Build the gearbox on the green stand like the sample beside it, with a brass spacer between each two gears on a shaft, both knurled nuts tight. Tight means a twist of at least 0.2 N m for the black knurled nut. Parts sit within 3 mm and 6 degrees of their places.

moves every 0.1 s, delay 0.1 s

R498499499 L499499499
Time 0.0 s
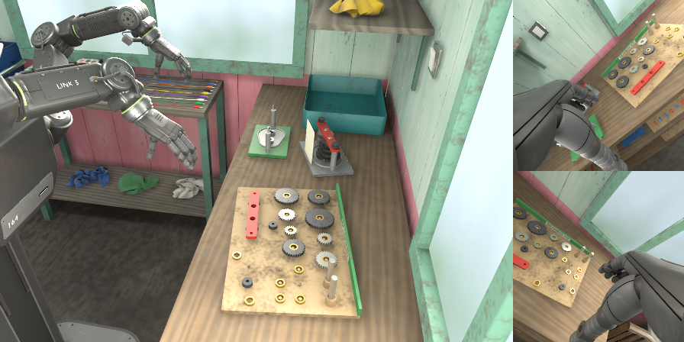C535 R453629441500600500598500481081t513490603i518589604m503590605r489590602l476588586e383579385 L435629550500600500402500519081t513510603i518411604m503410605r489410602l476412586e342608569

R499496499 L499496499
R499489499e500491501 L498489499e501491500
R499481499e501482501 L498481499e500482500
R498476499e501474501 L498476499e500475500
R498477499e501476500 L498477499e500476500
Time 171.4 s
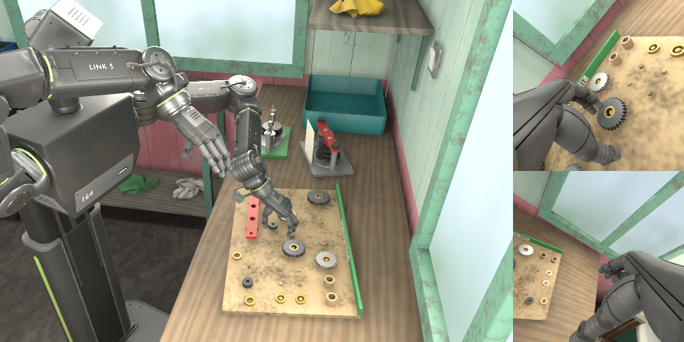C535 R474620426500600500589500454081t513490603i518589604m503590605r489590602l476588586e396566386 L514703463500600500407500536056t512495605i520427606m505427605r492467556l482467550e486641548

L498508429499503500500e519512433
L499508429500503499500e515508431
L499508431500503499500
L499507436500503499500
L499506446499503500500
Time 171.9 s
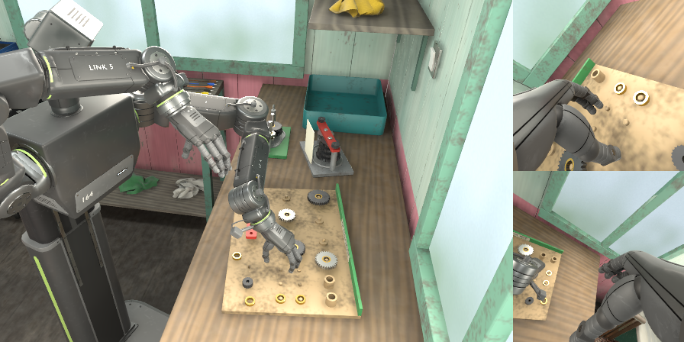C535 R474620426500600500589500454081t513490603i518589604m503590605r489590602l476588586e396567386 L514707434500600501408500540056t512495605i520427606m505427605r492467556l482467550e494645520

L499504459
L500502473
L500501486499501499500
hold
hold
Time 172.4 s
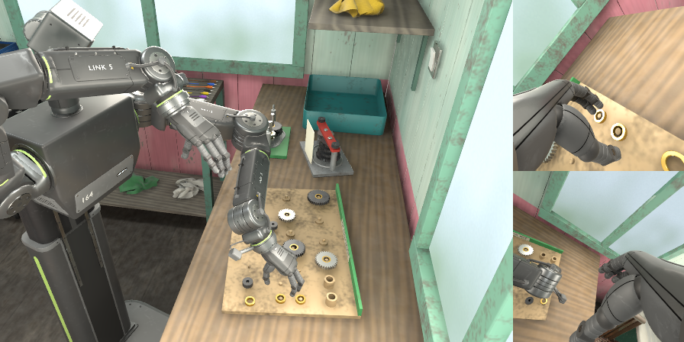C535 R474620425500600500589500454081t513490603i518589604m503590605r489590602l476588586e395567386 L514709420500600500409500542056t512495605i520427606m505427605r492467556l482467550e493648505

hold
hold
hold
L499500501
L499500502
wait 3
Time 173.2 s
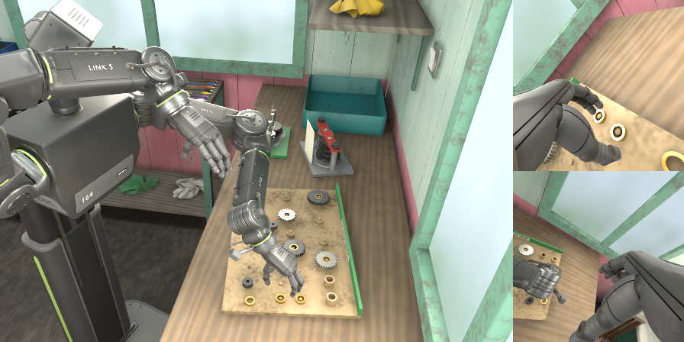C535 R474620426500600500589500454081t513490603i518589604m503590605r489590602l476588586e395567386 L514709420500600500409500542056t512495605i520427606m505427605r492467556l482467550e493648505

hold
L499505500t500495500i500505500m500506500
L500512500t500490500i500510500m500510500
L500519500t501490500i500504500m500505500r500500499
L500522499t500499500e497509494
L500520499t500498500i500503500m500503500
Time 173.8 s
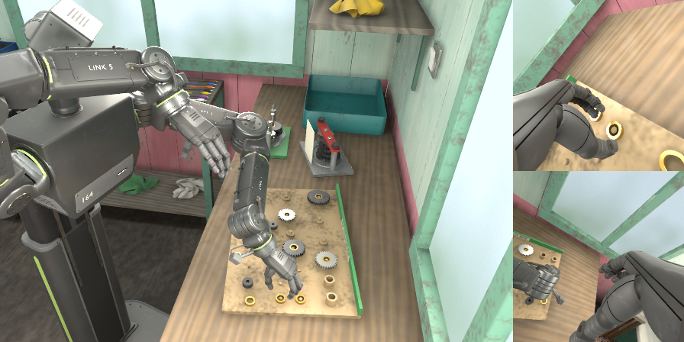C535 R474620425500600500589500454081t513490603i518589604m503590605r489590602l476588586e395567386 L515713420500600500409500542040t513486605i520433606m505434605r492467555l482467550e493650505

L499516500t501488498i499509499m500508498l500500499
L500510501t500499500i500502500m500502500l500500501
L499505501t500493499i500504499m500504499l500500501
Lt499504501i500498500m500498501r500500501
Li500499500
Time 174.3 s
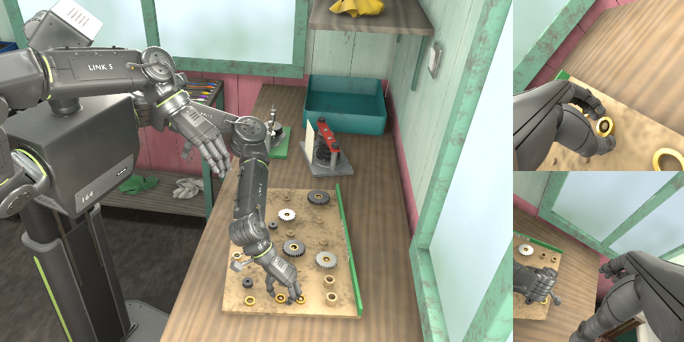C535 R474620425500600500589500454081t513490603i518589604m503590605r489590602l476588586e396566386 L515718420500600500409500542029t513481604i520439605m505439605r492467555l482467550e492653504

Lt500505501
Lt500504500
Lt500495500i500504500m500505500
hold
Li500505500m500505500
Lt500495500i500504500m500505500
Li500504500
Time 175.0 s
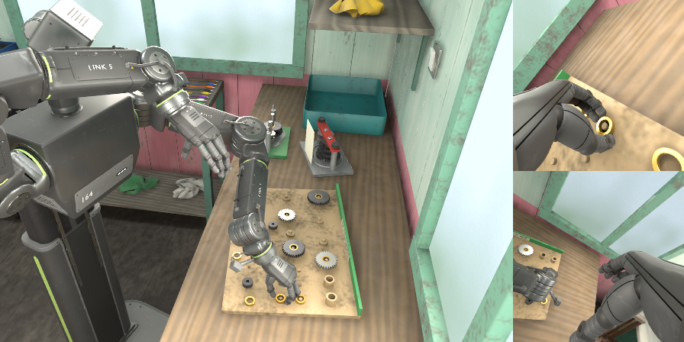C535 R474620426500600500589500454081t513490603i518589604m503590605r489590602l476588586e396566386 L515718420500600500409500542025t513479605i520441605m505442605r492467556l482467551e492653504

Lt501486496i500506499m500506498r500499499l500500499
Lt502475491i499510497m500511495r500500497l500500498
Lt503474490i499510497l501500498
L499498500t502479493l501500498
L499495500t502482494m499510496r500500498l501500498
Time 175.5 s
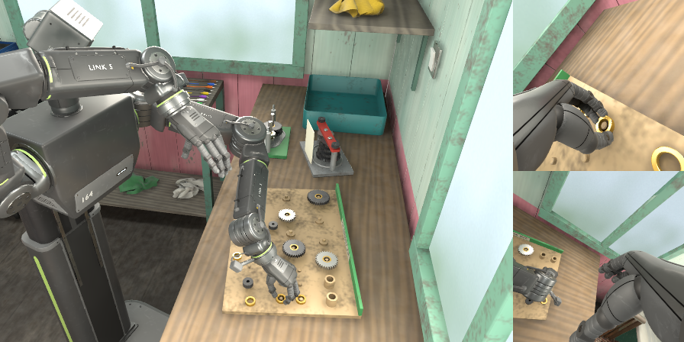C535 R474620425500600500589500454081t513490603i518589604m503590605r489590602l476588586e396567386 L515718420500600500409500542018t513475604i520444605m506445605r492466554l482467549e492653504

L499489502t501484495i498508498m499508497r500500498
L499481505t501486496i498506498m500507498r500500498l500500498
L499479513500499500500t501489497i499505499m500506498r500500498l500500498
L499481523t501490498i499505499m500505499r500500498
L499486536500498500500t501491498m500505498r500500498l500500498
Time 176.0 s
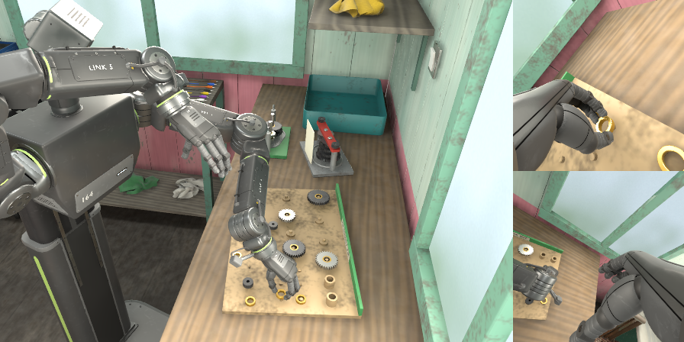C535 R474620425500600500589500454081t513490603i518589604m503590605r489590602l476588586e395566386 L515714422500600500409501542019t513476604i520444605m505444605r492467551l482467546e493651506

L499489549500498500500i499505499r500499498e501489545
L499489560500497500500t501493498i500503499m500504498l500499499
L498489567501497500500t500494498m500503499
L498489570501497500500r499498500l500499500
L498489571501497500500t501492498i499504499m500504499
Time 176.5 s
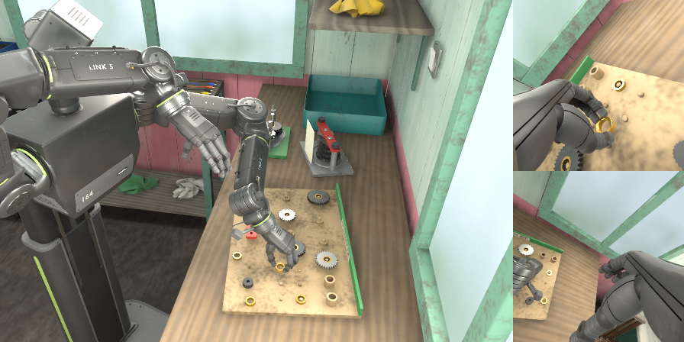C535 R474620426500600500589500454081t513490603i518589604m503590605r489590602l476588586e396566386 L515709441501600499408501539020t513477605i520444605m505445605r492466548l482466544e493647524

L498489571500497501500t501487497i499506499m500506498e478485565
L498488571500497501500t502485496i499507498m500508497r500499499l500499499
L498488571500496501500
L497489571501496500500t501487496m500507497
L497489571501496500500t501488497i499506499m500506498r500500499
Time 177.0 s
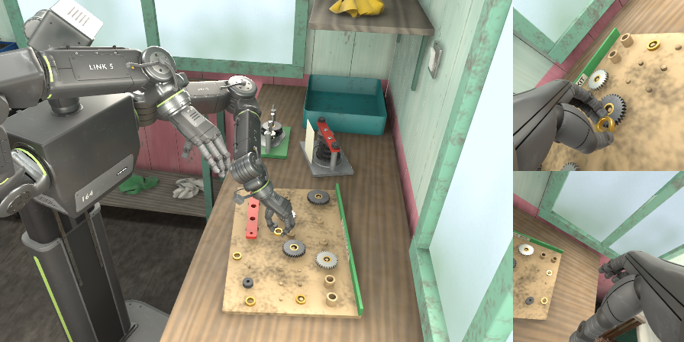C535 R474620426500600500589500454081t513490603i518589604m503590605r489590602l476588586e396566386 L514705469500600499406501535019t513476604i520444605m505445605r491464548l482465543e484641551

L497489571501497500500t501489497
L498488570501497500500
L498488570501497500500t501490497i499505498m500505498
L498488570500497500500t501491498i499504499m500504499
L497488570500497500500t501492498
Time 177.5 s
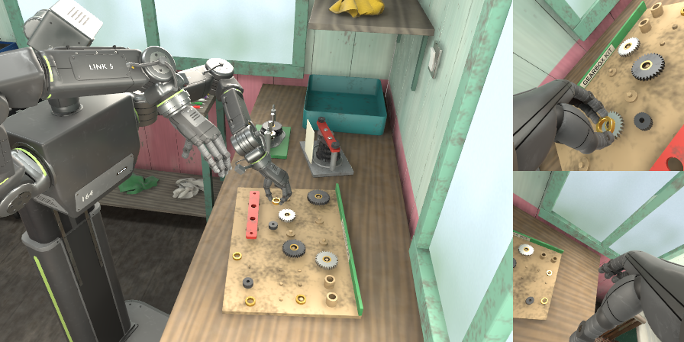C535 R474620426500600500589500454081t513490603i518589604m503590605r489590602l476588586e396566386 L514700498500600500405500531019t513476604i520445605m505445605r492464547l482465543e464636573

L497488571500497500500t501491498i499504499e442490530
L498488571500496500500m500505498
L498489570500496500500
L498488570500496500500t500492498
L498488570501497500500e456490509
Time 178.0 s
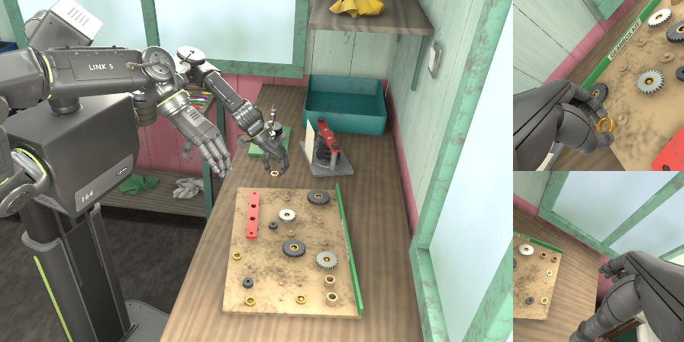C535 R474620426500600500589500454081t513490603i518589604m503590605r489590602l476588586e396567386 L514696527500600499404500526020t513477605i520444605m506445605r492464547l482465543e440631585

L498488570501497500500
L498488570501497500500t501490498
L497488571501497500500
L498488571500497499500e476493501
L498488571500496499500e479499501
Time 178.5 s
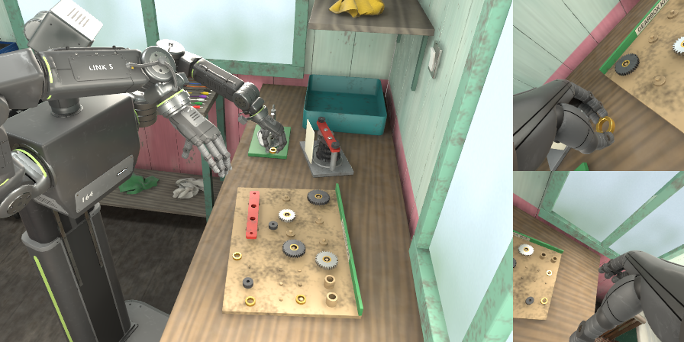C535 R474620426500600500589500454081t513490603i518589604m503590605r489590602l476588586e396567386 L513692555500600500402500522020t513477605i520444605m506445605r492464547l482465543e424626588

L498489570t501492498m500504499e484505501
L497490570501497500500t501493498m500503499e489509501
L497492570501497500500i499503499r500500501
L497495570501497500500t500494498l500500501
L497498565500497500500t500492498
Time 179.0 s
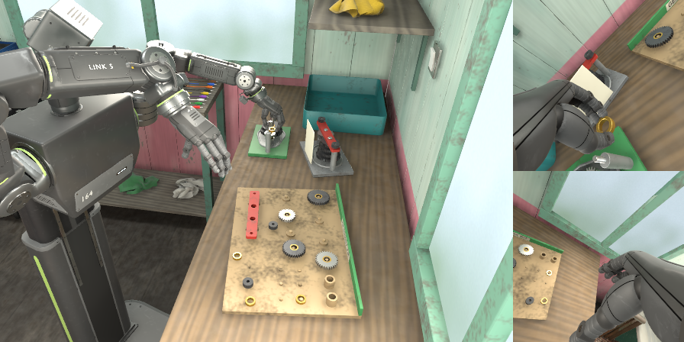C535 R474620426500600500589500454081t513490603i518589604m503590605r489590602l476588586e396567386 L513688584500600499402500518020t513477605i520444605m506445605r492464547l482465543e418627588

L498501557501497500500t501489497i499505498m499505498
L498503544t501486496i499507498m499507497l501500500
L498507530t501485496r500500499l501500499
L498507517501499500500t502483495i499508498m500508497
Lt502482495i499509498l500500499
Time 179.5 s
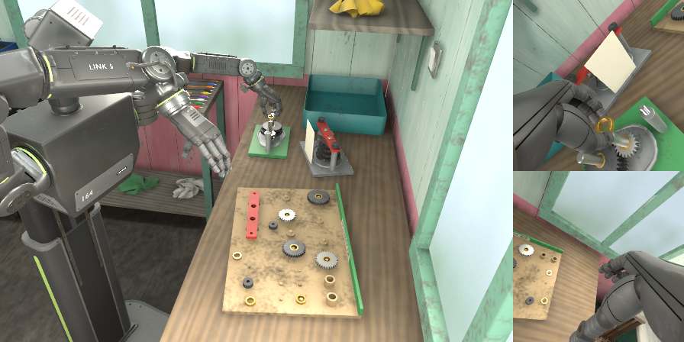C535 R474620426500600500589500454081t513490603i518589604m503590605r489590602l476588586e396567386 L512689606500600499401500514019t513476604i519444605m505445605r492464548l482465544e420632588

Lt501483495
Lt501484495
Lt501486496i499507498m500507498
Lt501488497i499506498m500506498
L499499500t500490497i499505498m500505498
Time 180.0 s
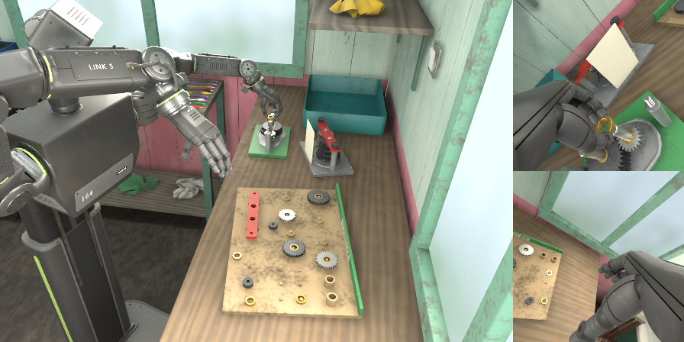C535 R474620426500600500589500454081t513490603i518589604m503590605r489590602l476588586e396567386 L512690608500600500401500514019t513476604i520444605m505445605r492464547l482465543e421633588

Lt500491498i499505499
L498500499t500492498m500504499
L497502499t501490498m500505499
L497503498t501490497
L497504499
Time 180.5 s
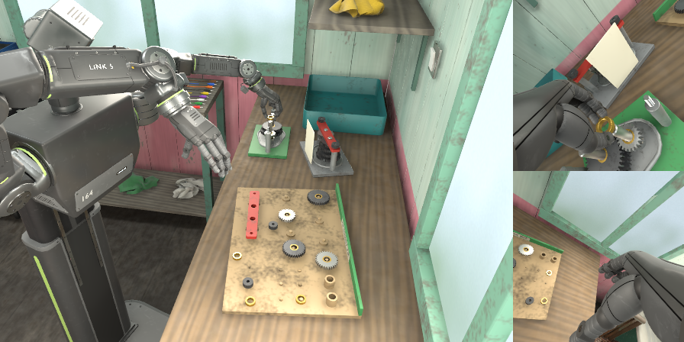C535 R474620426500600500589500454081t513490603i518589604m503590605r489590602l476588586e396566386 L512691608500600500401500514020t513477605i520444605m505445605r492464547l482465543e421633588

L498505499t500492498i500504499m500504498
L499506500t500494499
L499506499t500493499r500500501l500500501
L499506499t501492498
hold
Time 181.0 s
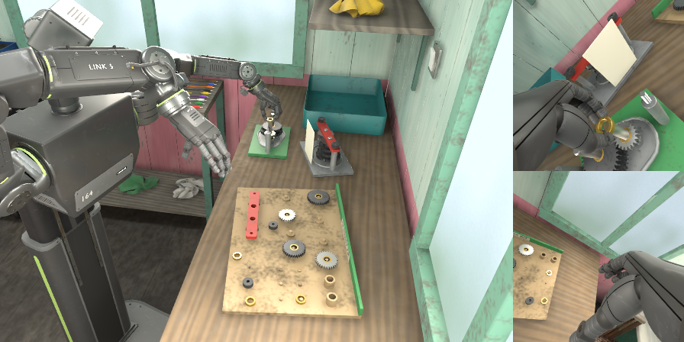C535 R474620426500600500589500454081t513490603i518589604m503590605r489590602l476588586e396567386 L512693608500600500401500514020t512477605i520445605m505445605r492464547l482465543e421633588

L498502500
hold
hold
L499499499t501490498i499504499r500500499
L499499499l500500499
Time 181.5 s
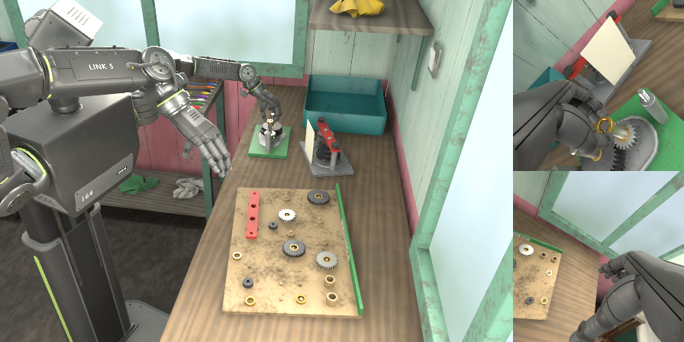C535 R474620426500600500589500454081t513490603i518589604m503590605r489590602l476588586e396567386 L512694608500600500401500514020t513477605i520445605m505445605r492464548l481465544e421634588

hold
hold
Lt500492498
L498498498t500493498
Li499504499m501503499l501500501
Lr500500501
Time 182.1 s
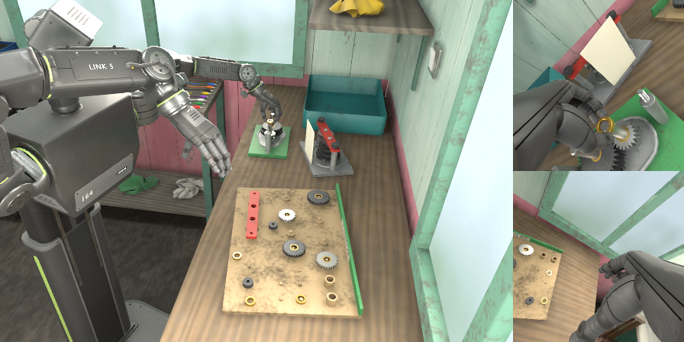C535 R474620426500600500589500454081t513490603i518589604m503590605r489590602l476588586e396567386 L512695608500600500401500514020t512477605i520444605m505445605r492464547l481465543e421634588

Lt501492498
Lt501490498i499505499m500504499
Lm500505499r500500499l500500499
L499500500t501490497
L499507500
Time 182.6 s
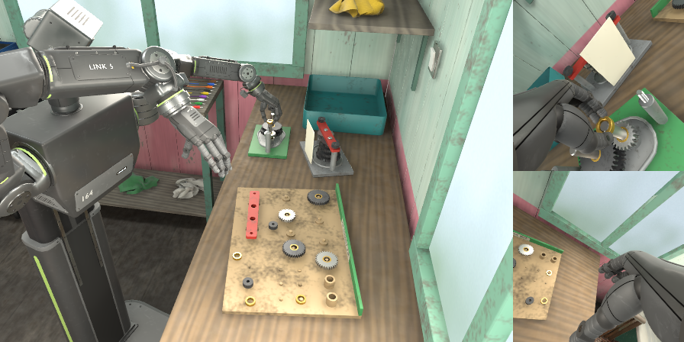C535 R474620426500600500589500454081t513490603i518589604m503590605r489590602l476588586e396567386 L512694607500600500401500514020t512476605i519444605m506444605r492464548l482465544e421634588

L499515500t501492498i500504498m500504498
L499523499t501494499i500504499
L498526499t501492498l500500501
L498524499t502488497i499506498m499505498
L498518500
